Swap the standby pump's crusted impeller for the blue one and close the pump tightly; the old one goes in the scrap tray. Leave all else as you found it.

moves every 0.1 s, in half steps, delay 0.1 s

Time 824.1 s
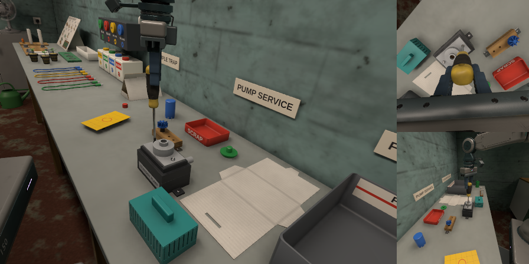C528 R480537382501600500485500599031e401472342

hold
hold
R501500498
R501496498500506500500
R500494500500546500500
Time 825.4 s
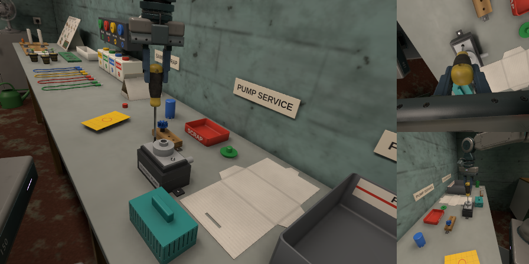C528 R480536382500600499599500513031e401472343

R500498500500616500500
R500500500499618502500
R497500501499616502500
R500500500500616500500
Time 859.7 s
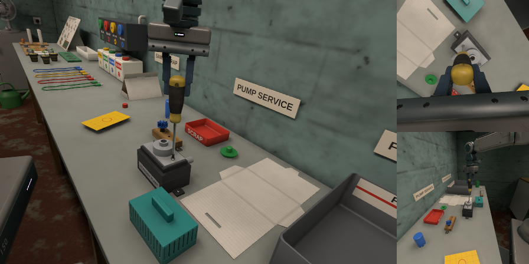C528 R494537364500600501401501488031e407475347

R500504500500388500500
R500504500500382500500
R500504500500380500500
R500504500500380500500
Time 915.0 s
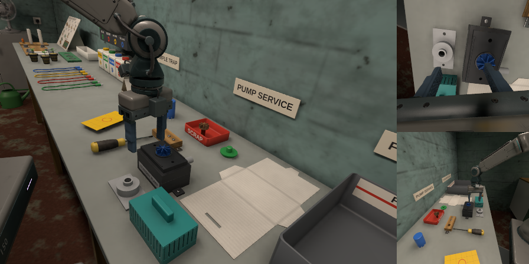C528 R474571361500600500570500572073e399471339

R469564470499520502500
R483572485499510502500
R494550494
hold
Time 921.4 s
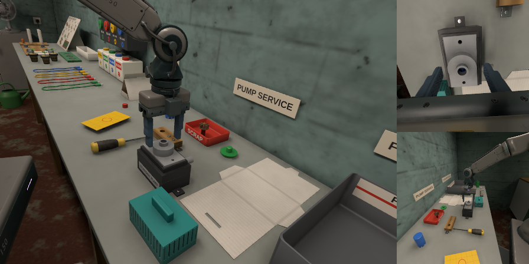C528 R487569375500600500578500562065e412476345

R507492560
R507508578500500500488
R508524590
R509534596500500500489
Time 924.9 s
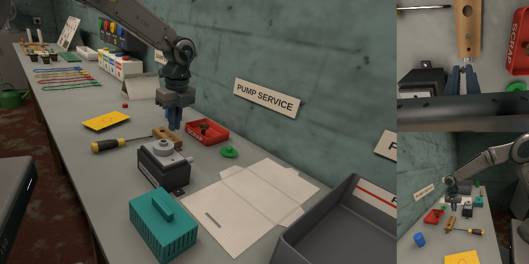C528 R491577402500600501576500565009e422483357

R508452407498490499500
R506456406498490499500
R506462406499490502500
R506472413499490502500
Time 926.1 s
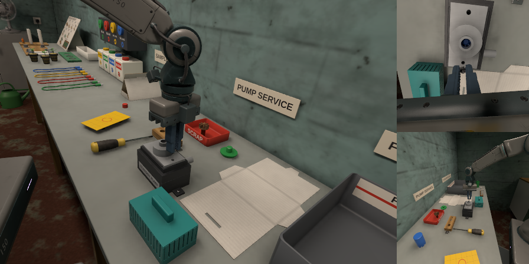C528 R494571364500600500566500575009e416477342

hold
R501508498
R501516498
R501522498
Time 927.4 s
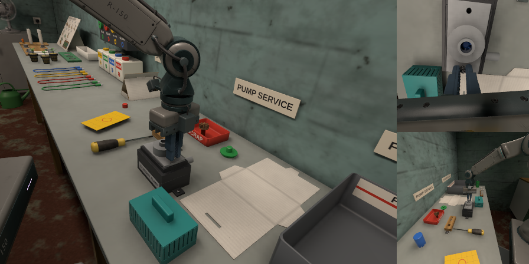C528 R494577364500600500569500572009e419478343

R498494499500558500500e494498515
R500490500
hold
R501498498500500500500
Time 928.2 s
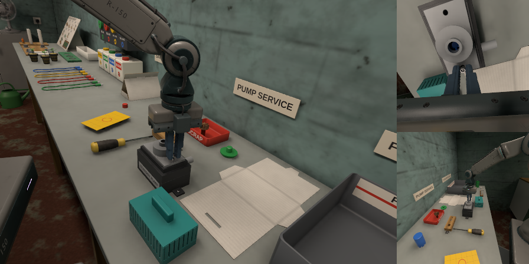C528 R494576364500600500589500546009e417478345

R500444500500464500500
R501458498500436500500
R501498498500444500500
R500534500500470500500
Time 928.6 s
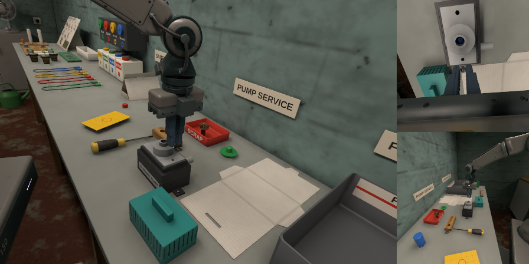C528 R494566364500600500572500570009e415477343

R499536502500488500500
hold
hold
hold
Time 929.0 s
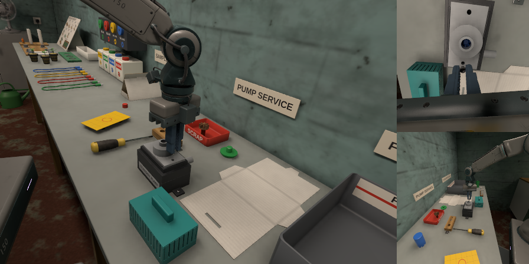C528 R494571364500600500565500576009e416477343

R504508498
R504516498
R504522498
R500520500
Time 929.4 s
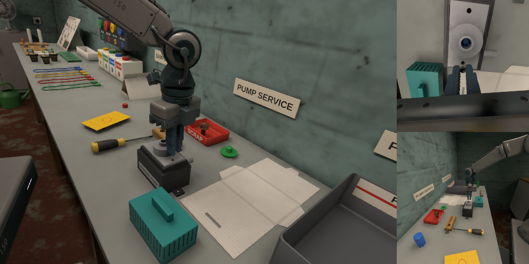C528 R495573364500600500565500576009e417478343

R498514499
hold
R500500500
hold
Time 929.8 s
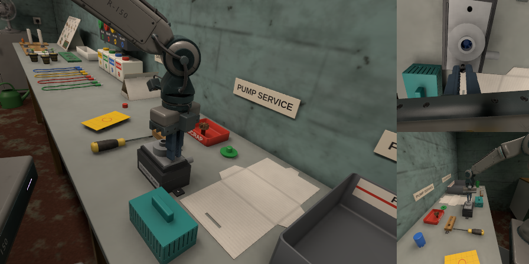C528 R495576364500600500565500576009e418478343

R500500500
R500506500
R500510500500508500500
R500510500499544502500
R498510499499574502500
R499506497500558500500
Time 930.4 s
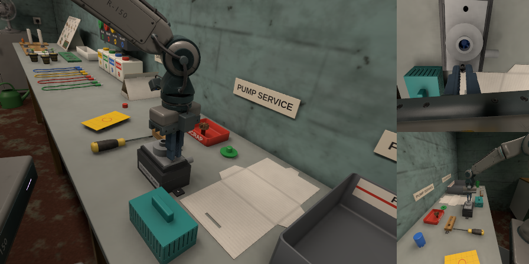C528 R494576364500600500579500561009e418478345

R499502497
R499500497
R500500500
hold
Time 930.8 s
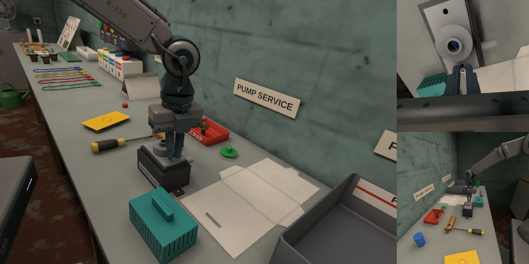C528 R494576363500600500589500546009e418478345

hold
R500476500
R500454500500494500500
R500446500500464500500
R502458501500438500500
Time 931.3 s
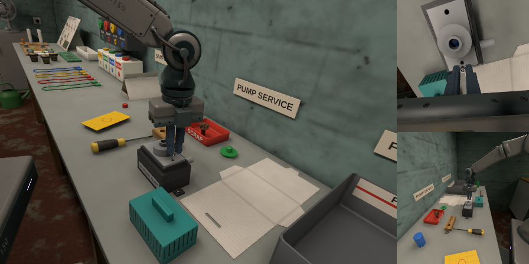C528 R494570363500600500587500550009e415477344

R502496501500446500500
R500534500500470500500
R500536500499488502500
hold
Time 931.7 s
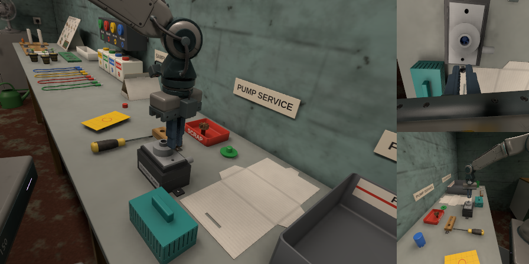C528 R495571363500600500566500575009e417477343

hold
hold
R500510500
R500518500
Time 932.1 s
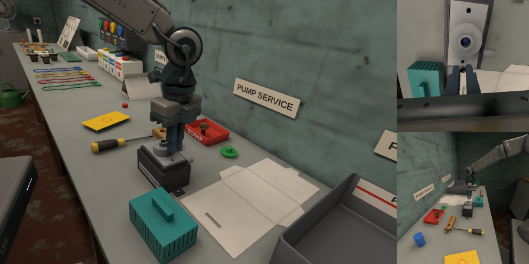C528 R495571363500600500566500576009e417478343

R500522500
R500520500
R498512499
hold
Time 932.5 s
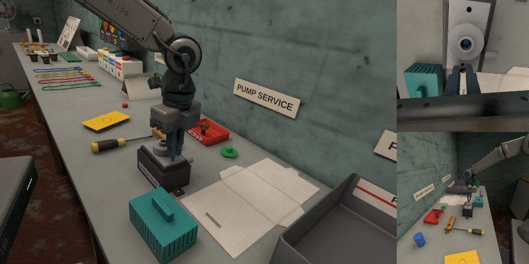C528 R495576363500600500566500575009e418478343

hold
hold
R500506500
R500510500500506500500
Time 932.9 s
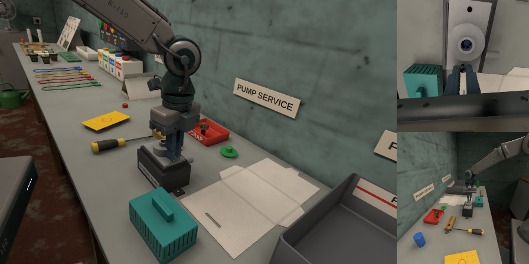C528 R494576363500600500566500575009e418478343

R500512500500542500500
R501510498500574500500
R499506497500558500500
R499502497500524500500
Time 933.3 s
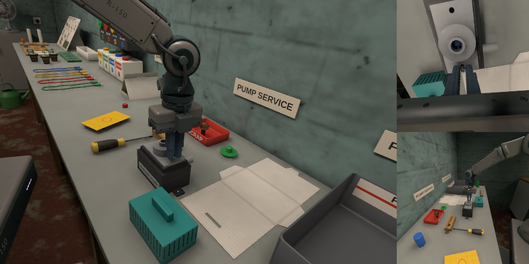C528 R494576363501600500588499548009e418478345

R499500497
hold
hold
R500476500
R500454500500494500500
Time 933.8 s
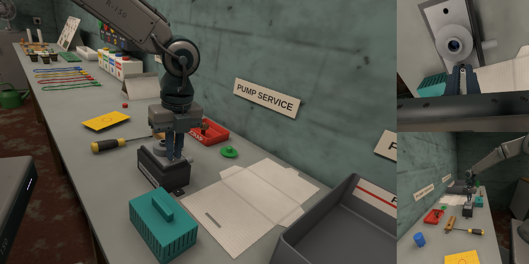C528 R494576363500600500589500546009e417478344

R500446500500464500500
R502458501499436502500
R502496501499446502500
R502534501500470500500
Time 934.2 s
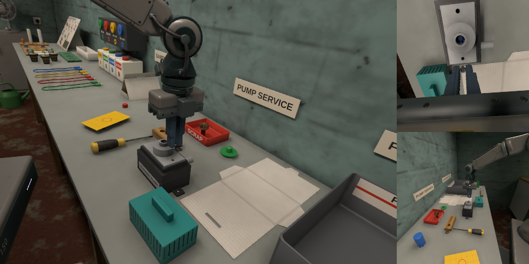C528 R495566363500600500572500570009e415477343

R500536500500488500500e509506508
Re502502508
hold
R500500500
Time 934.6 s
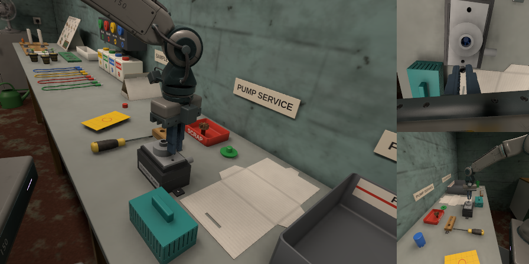C528 R494571363500600500565500576009e416477344

R500502500
R500508500
R500516500
R500522500
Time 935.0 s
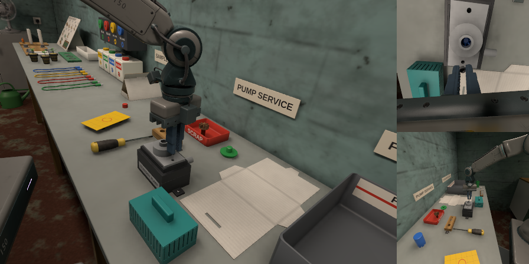C528 R494572363500600500566500576009e417478344

R500520500
R500512500
hold
hold
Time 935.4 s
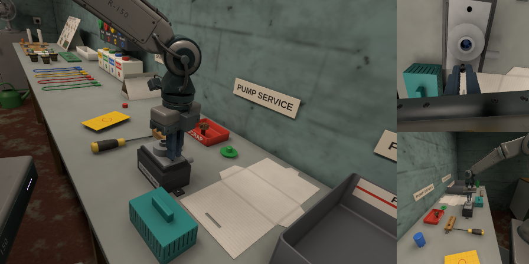C528 R495576363500600500566500576009e418478344

hold
R500506500
R500510500502506501500
R499512497502542501500
R499510497500574500500
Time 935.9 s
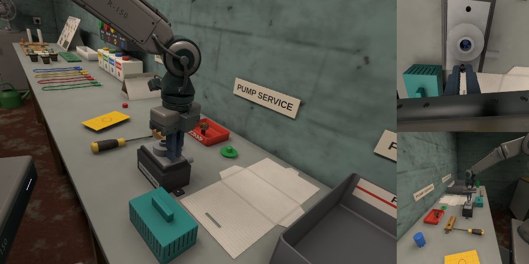C528 R495576363500600501574499567009e418478344

R499506497497560501500
R499502497
R499500497
hold
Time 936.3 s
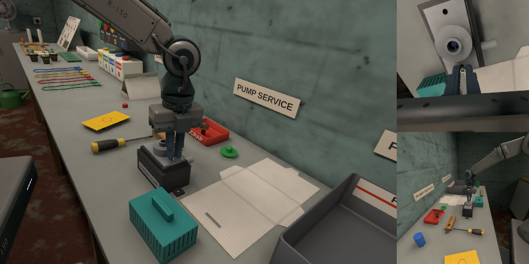C528 R494576363500600500589500546009e418478345

hold
hold
R499500502502484501500
R498502503505470503500
R499504502505466503500
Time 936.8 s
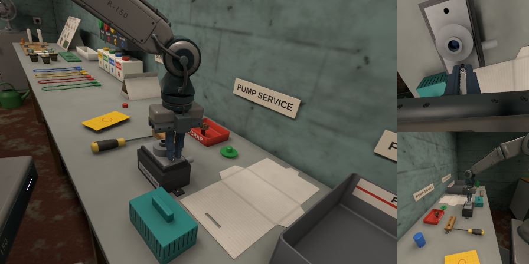C528 R494576363499600501585500552009e418478345

R500508500505466503500
R500508500503466502500
R502508501502476501500
R499506497500524500500
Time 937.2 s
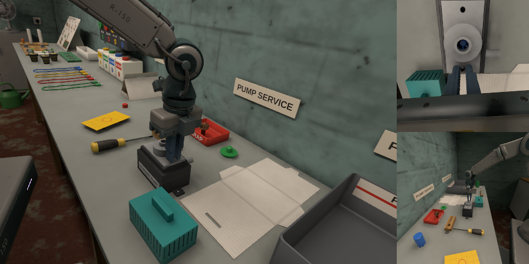C528 R494577364497600503570500572009e420479344

R499502497500568500500
R499498497500558500500
R499492497
hold
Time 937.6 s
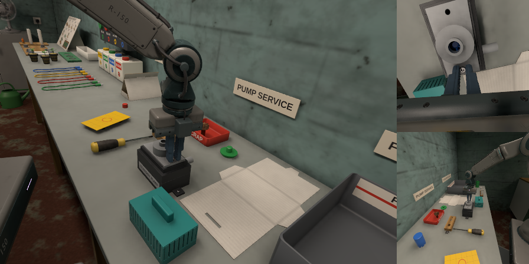C528 R494578364498600504589500546009e419479344

hold
R499496497
R498500499498500499515
R498502499
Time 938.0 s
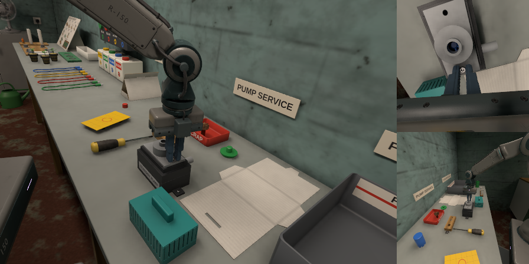C528 R494578364498600504589500545021e419479345

hold
hold
R502494501
R501464503
R499436509
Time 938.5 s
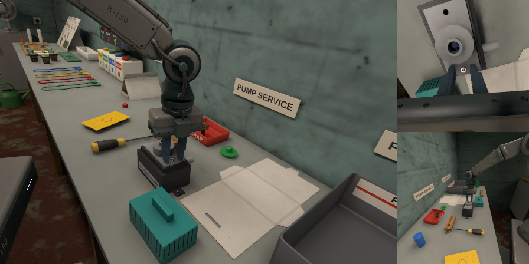C528 R494577364498600504589500545024e418478344

R496442523500498500500
R495470541500494500500
R491492567500492500500
R487500590498492499500
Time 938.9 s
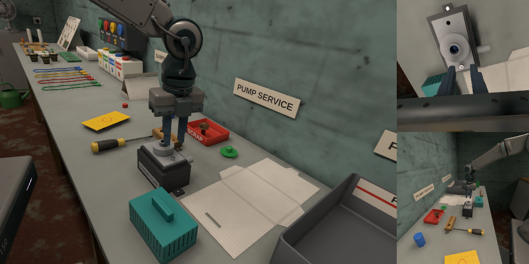C528 R493567370499600504588500548024e415477346

R484512602498490499500
R486522603498490499500
R486532599498490499500e517520550
R486540599498490499500
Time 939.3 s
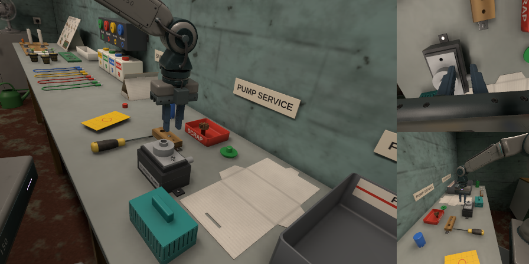C528 R490570391499600502584500554024e418480354

R486546596498490499500
R489548591498490499500
R489548582498492499500
R489542570501494498500
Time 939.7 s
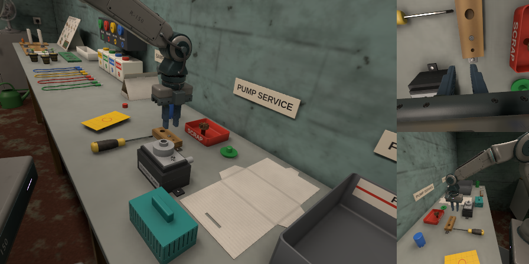C528 R487580411499600500580500560024e423486365

R493524540501496498500
R497506512
hold
hold
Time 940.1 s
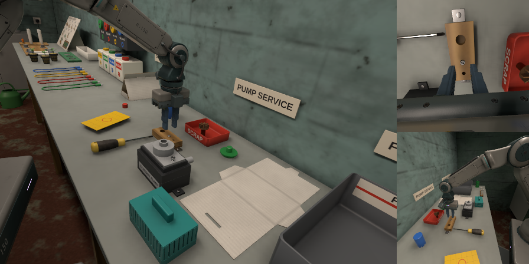C528 R486584418500600500579500562024e424488368

hold
hold
hold
R501500498
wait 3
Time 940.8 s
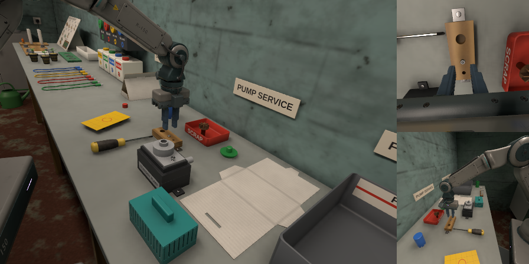C528 R486584418500600500579500562024e424488368

R499516502
R499534502
R499540502
R500532500
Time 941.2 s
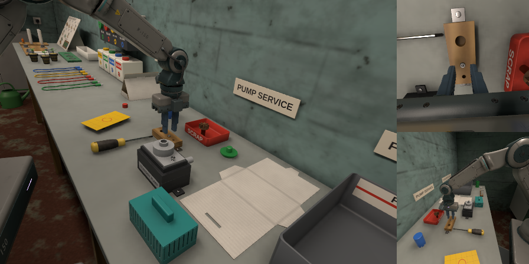C528 R486590419500600500579500562024e426490369

R498520499
R498510499
hold
R500500500
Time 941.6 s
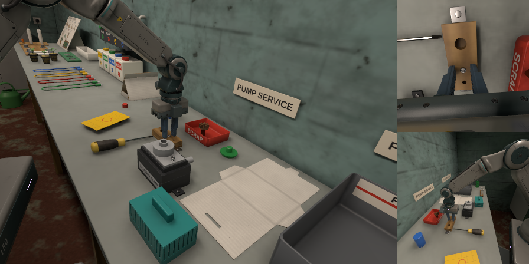C528 R486593418500600500579500562024e427491370

R500500500500500500476
hold
hold
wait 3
R500470500
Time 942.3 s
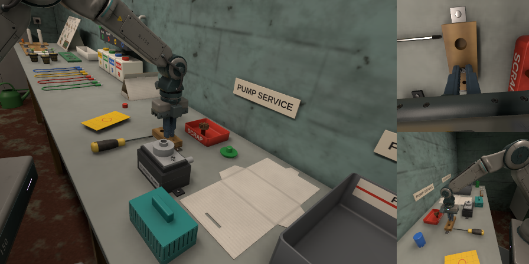C528 R486593418500600500579500562009e426491370

R500442496
R497430470500496500500
R491436444500492500500
R489442420500488500500
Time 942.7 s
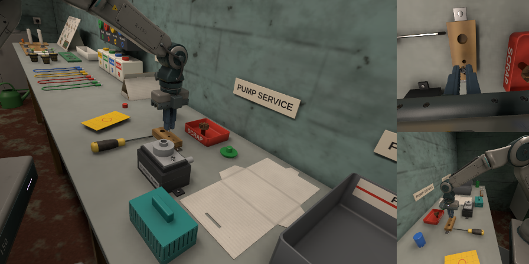C528 R485582415500600500577500563009e421485363

R484446408499486502500
R484450400499484502500
R484452400500484500500
R483464409500488500500
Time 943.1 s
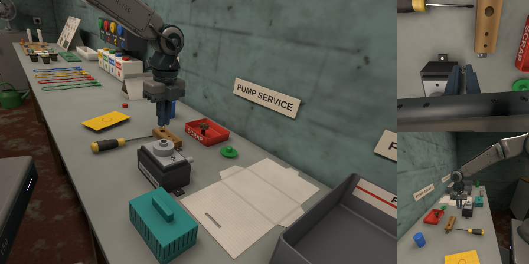C528 R482570395500600500570500571009e412477351

R486482425499490502500
R494514455
R498538483500496500500
R501532498
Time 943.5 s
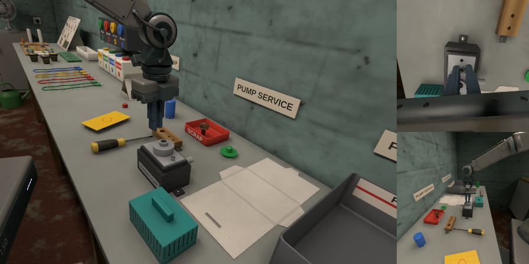C528 R480569381500600500566500575009e409475346

R500512500500500500500
hold
hold
hold
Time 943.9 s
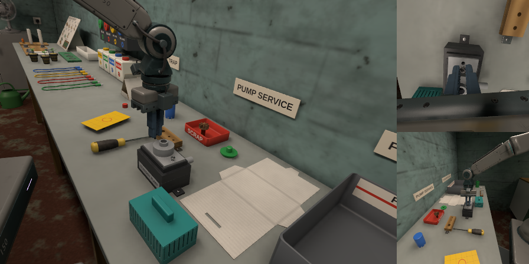C528 R480572381500600500565500576009e409475346

hold
R500508500
R499516502
R499520502
R500520500
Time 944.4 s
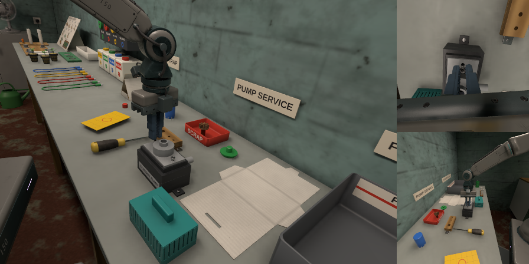C528 R480575382500600500565500576009e410476347

R500514500
hold
hold
hold
R500504500
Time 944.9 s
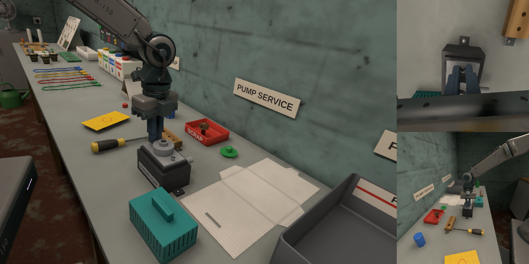C528 R480577382500600500565500576009e411476347

R500510500500508500500
R501508498500542500500
R501502498500574500500
R501498498498558499500
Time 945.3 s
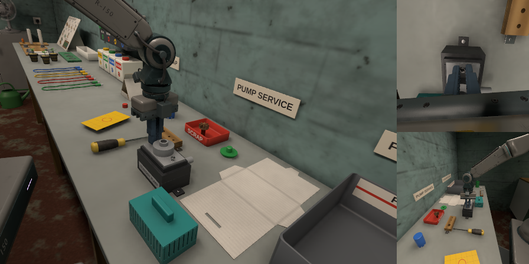C528 R480577382500600501579500561009e411476348

R501494498498524499500
hold
R501492498
R501492498500500500500
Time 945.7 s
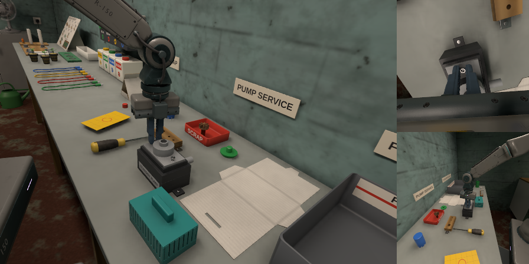C528 R480577382500600500589500546009e410476349

hold
R501494498
R501496498
R501500498500500500515
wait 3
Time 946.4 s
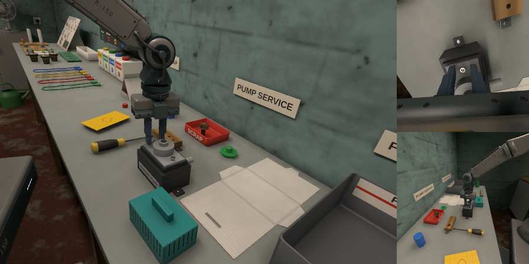C528 R480577381500600500589500546024e411476348

R499494502
R496466502500502500500
R491438504500508500503
R475446506500522500500
